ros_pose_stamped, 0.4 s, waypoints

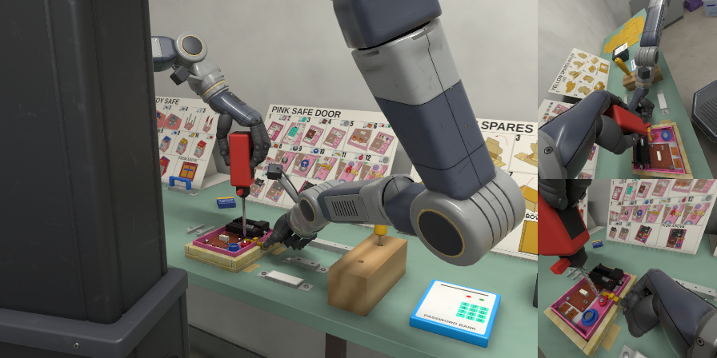R 474 -10 33, 9 66 -74, 99 -14 0, 0, tips 21 44 81, 18 48 125, 6 44 75, -10 40 66, -22 39 60. L 466 43 212, -2 1 -100, 0 100 1, 35, tips 15 -22 124, 20 -72 125, 4 -72 126, -12 -71 122, -28 -84 110. Base. Camera -414 -250 428, 93 25 -27, 26 -97 -1
right_pose: {position: {x: 0.4737, y: -0.0101, z: 0.0333}, orientation: {x: -0.704, y: -0.612, z: -0.271, w: 0.235}}
right_gripper: {position: 0.0000}
right_thumb: {thumb_x: 0.0209, thumb_y: 0.0439, thumb_z: 0.0806}
right_index: {index_x: 0.0176, index_y: 0.0477, index_z: 0.1245}
right_middle: {middle_x: 0.0060, middle_y: 0.0437, middle_z: 0.0746}
right_ring: {ring_x: -0.0099, ring_y: 0.0404, ring_z: 0.0659}
right_little: {little_x: -0.0224, little_y: 0.0387, little_z: 0.0602}
left_pose: {position: {x: 0.4663, y: 0.0432, z: 0.2125}, orientation: {x: 0.000, y: -1.000, z: -0.003, w: 0.008}}
left_gripper: {position: 0.0355}
left_thumb: {thumb_x: 0.0153, thumb_y: -0.0217, thumb_z: 0.1242}
left_index: {index_x: 0.0203, index_y: -0.0721, index_z: 0.1255}
left_middle: {middle_x: 0.0040, middle_y: -0.0723, middle_z: 0.1255}
left_ring: {ring_x: -0.0122, ring_y: -0.0713, ring_z: 0.1219}
left_little: {little_x: -0.0277, little_y: -0.0844, little_z: 0.1098}
base: {forward: 0.0000, left: 0.0000, turn_left: 0.000}

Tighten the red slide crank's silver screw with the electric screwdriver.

right_pose: {position: {x: 0.4742, y: -0.0103, z: 0.0330}, orientation: {x: -0.704, y: -0.616, z: -0.267, w: 0.233}}
right_thumb: {thumb_x: 0.0208, thumb_y: 0.0440, thumb_z: 0.0807}
right_index: {index_x: 0.0169, index_y: 0.0482, index_z: 0.1242}
right_middle: {middle_x: 0.0061, middle_y: 0.0436, middle_z: 0.0745}
right_ring: {ring_x: -0.0099, ring_y: 0.0397, ring_z: 0.0661}
right_little: {little_x: -0.0229, little_y: 0.0387, little_z: 0.0610}
left_pose: {position: {x: 0.4687, y: 0.0418, z: 0.2085}, orientation: {x: 0.000, y: -1.000, z: -0.003, w: 0.008}}
left_gripper: {position: 0.0209}
left_thumb: {thumb_x: 0.0171, thumb_y: -0.0638, thumb_z: 0.1062}
left_index: {index_x: 0.0205, index_y: -0.0461, index_z: 0.1175}
left_middle: {middle_x: 0.0047, middle_y: -0.0582, middle_z: 0.1211}
left_ring: {ring_x: -0.0118, ring_y: -0.0648, ring_z: 0.1198}
base: {forward: 0.0000, left: -0.0003, turn_left: 0.000}
